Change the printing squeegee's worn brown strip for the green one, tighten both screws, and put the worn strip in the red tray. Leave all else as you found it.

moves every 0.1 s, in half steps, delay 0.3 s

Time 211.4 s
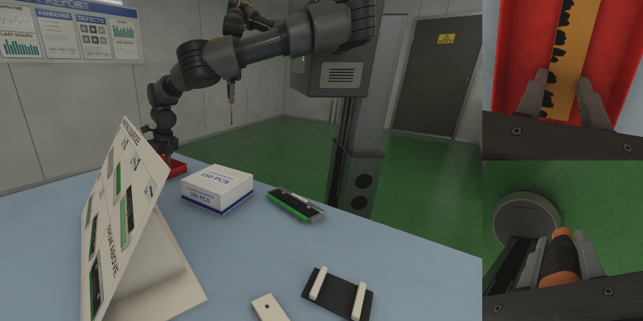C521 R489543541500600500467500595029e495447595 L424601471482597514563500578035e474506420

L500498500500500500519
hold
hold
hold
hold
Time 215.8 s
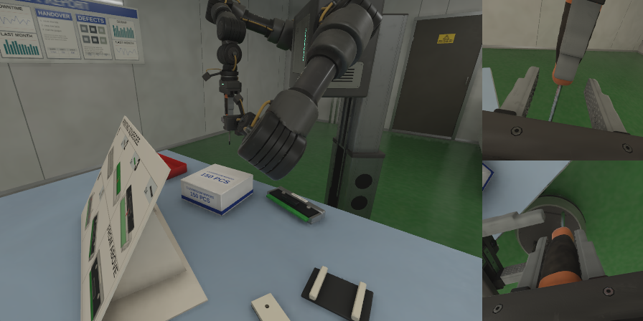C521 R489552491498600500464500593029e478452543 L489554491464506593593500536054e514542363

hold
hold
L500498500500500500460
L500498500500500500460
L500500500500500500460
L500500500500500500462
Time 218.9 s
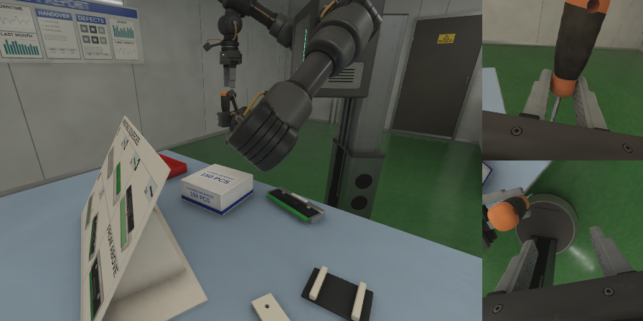C521 R489527512498600499466500594062e489434567 L482548480464513593593495536027e510531356

R501506604 L453458402476494467500
R500506590502502500500e540514585 L452460406471492464500
R499504568502502500500e534508558 L452462406468488458500
R499502541e522504534 L453464404465484455500
L455466404463482455500
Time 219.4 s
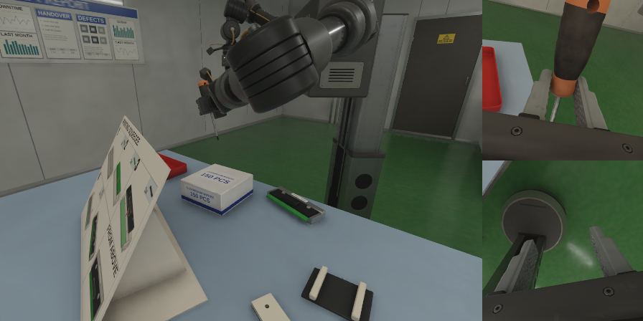C521 R489528535500600499467500594062e498439593 L471538458467537587588479542027e512500339

L455470404462478458500
L456476406462476458500e478416519
L458484405460474460500e472420529
L457492403459472462500
R500500502 L454500398457470465500
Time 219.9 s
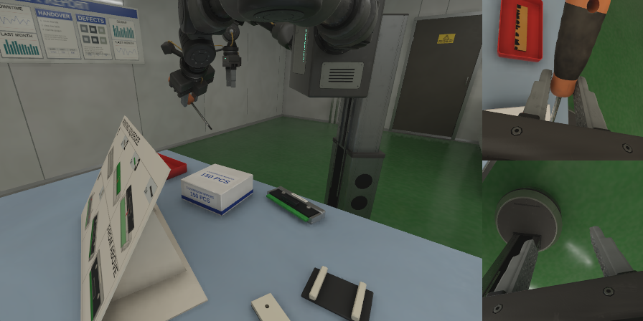C521 R489528540500600500467500595062e501439597 L458530431477576561565465568026e511475338

L451502392457470467500
L452504388461470472500e460444550
L450504388464472477500e467432553
L450502388467476481500e470428558
L447500387470480486500e468444559
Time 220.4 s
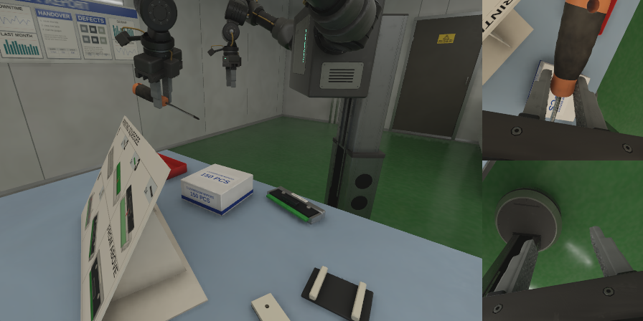C521 R489529541500600500467500595062e501439598 L448530407489595529538477589026e503461348

L448498391475484489500e469468552
L449500393480486492500e464488549
L454500408485490495500
L465500430487494497500
L478500460491498498500
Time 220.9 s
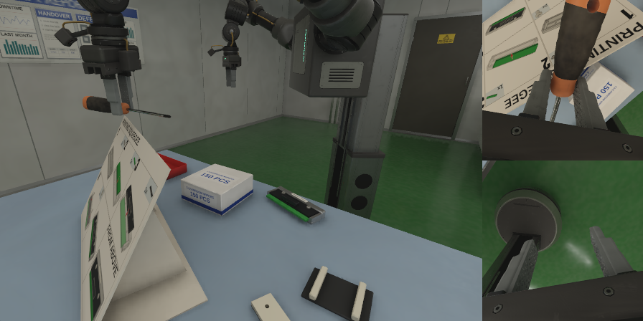C521 R489529541500600500467500595062e501439597 L433530376499600505518495598026e495450361

L490500484
L497500497498500500500
hold
hold
B501500499
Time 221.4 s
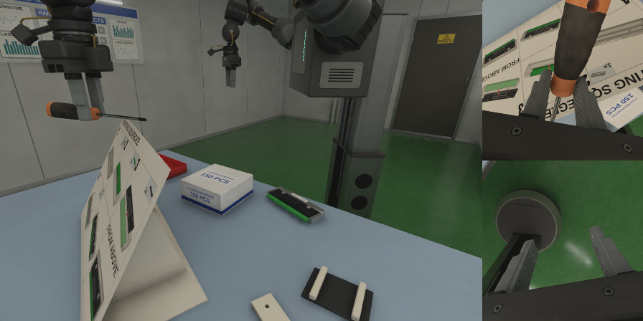C521 R489529541500600500467500595062e501439597 L429530369500600500517500599026e491450366

B507500490
B517500475
L495500505 B528499458
R491506506 L490502509 B537498445
R492506508 L490502510 B543498438
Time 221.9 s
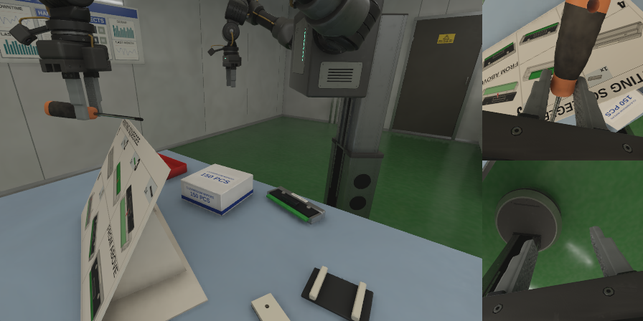C521 R489528543499600500471499596062e501439600 L423530373499600501520500598026e483450369

R497502507 L495500507 B545497436
B542497438
B537498446
B529499460
L505498495 B518499475
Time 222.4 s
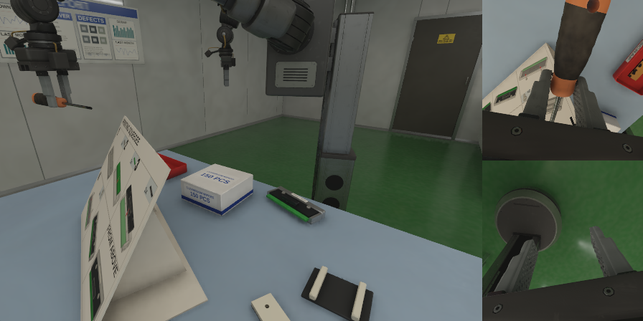C521 R482529568500600500494500600062e509439619 L379531418500600500542500591026e438450399

R503498493
L506496490
hold
hold
hold
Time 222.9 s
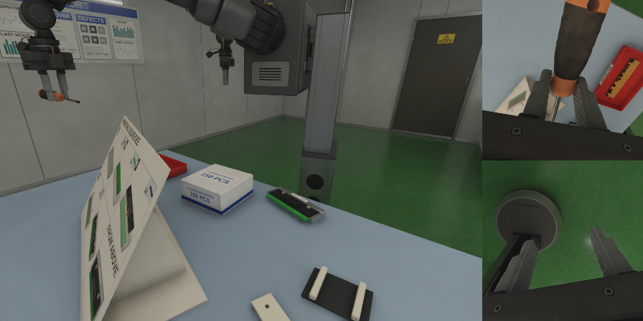C521 R481529576500600500502500600062e512439626 L366530435500600500549500587026e423451412

L497502505
hold
hold
hold
hold
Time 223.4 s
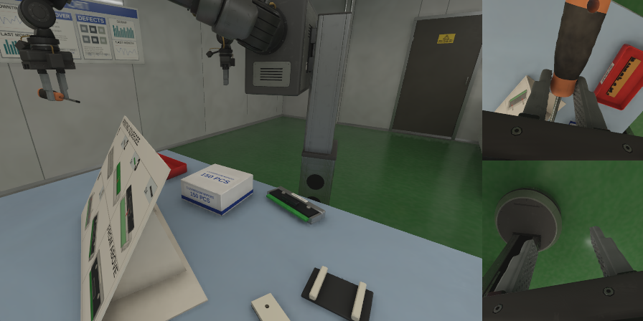C521 R481529576500600500502500600062e512439625 L367530435500600500549500587026e424450411

L498524502
L498550502
L500580500
L500600498
L500610498
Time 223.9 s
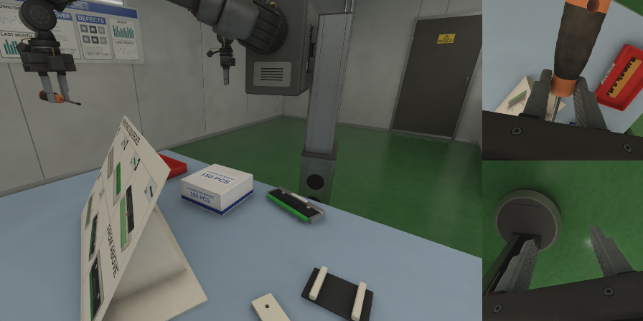C521 R482529576500600500502500600062e512439625 L367537435500600500549500587026e423453411

L498612500
L498610502
L498610502
L498610502
L498610500e493588516
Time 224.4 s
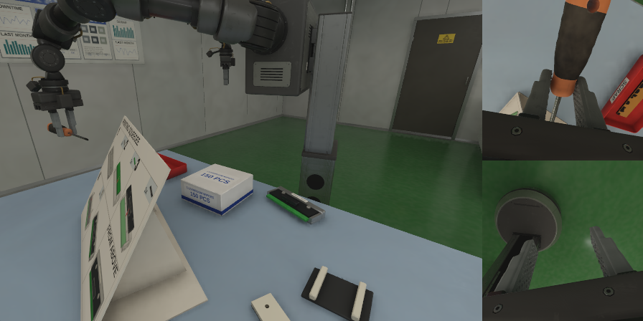C521 R482529576500600500502500600062e512439625 L367563435500600500549500587026e419471411

L500602500e494584520
L500592500e501570522
L500568500
L502548500
L500532500
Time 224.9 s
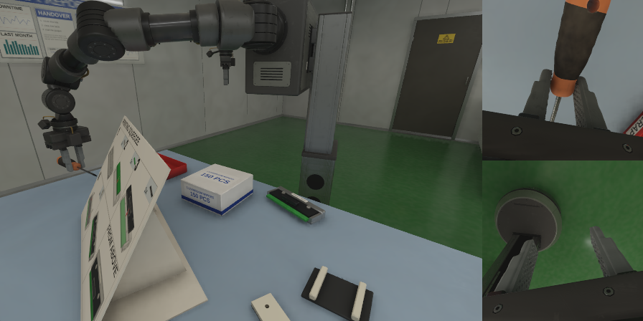C521 R481529576500600500502500600062e512439625 L366590435500600500549500587026e418491416

L500530500
L500530500
L500526500
L500516500
hold
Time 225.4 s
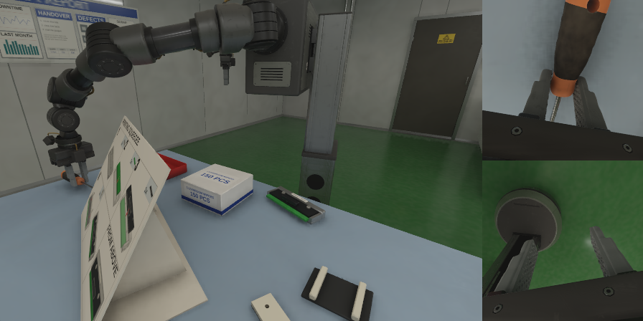C521 R482529576500600500502500600062e512439625 L366600435500600500549500587026e418499420

hold
hold
L500500500500500500534
L500500500
hold
hold
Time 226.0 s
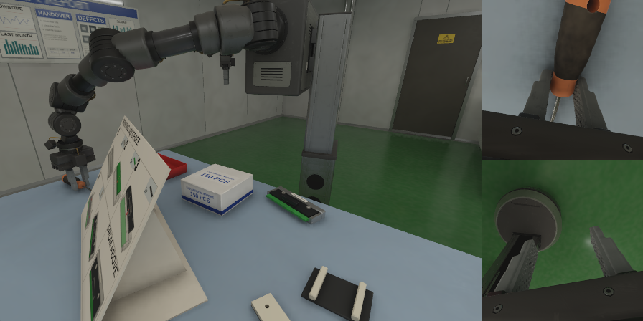C521 R482529576500600500502500600062e512439625 L366603435500600500549500587027e418501421

hold
hold
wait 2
L502488500
L502470500
L504452501
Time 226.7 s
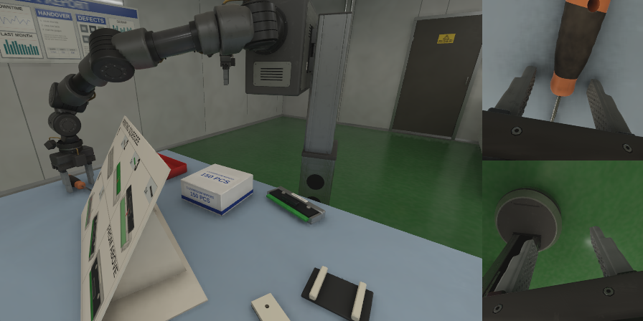C521 R482529576500600500502500600062e512439625 L366602435500600500549500587060e418501421

L511444504
L522436505
L537426510e504438448
L552416513e509428442
L563414514
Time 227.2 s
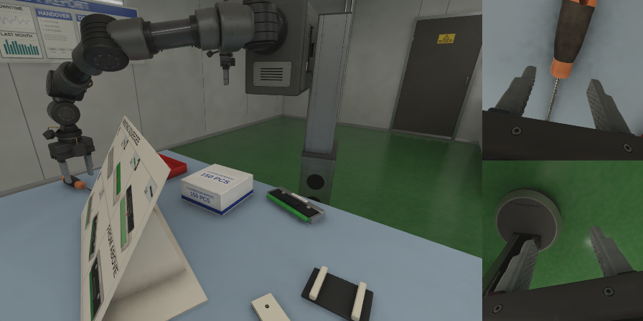C521 R482529576500600500502500600062e512439625 L369591436499600500549500587060e418491413

L559424515
L545448510
L527468508
L511488504
hold
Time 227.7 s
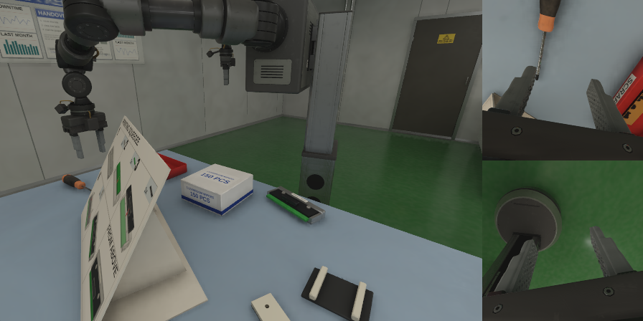C521 R482529576500600500502500600062e511439626 L382572439499600500549500587060e422477400

hold
hold
hold
hold
hold
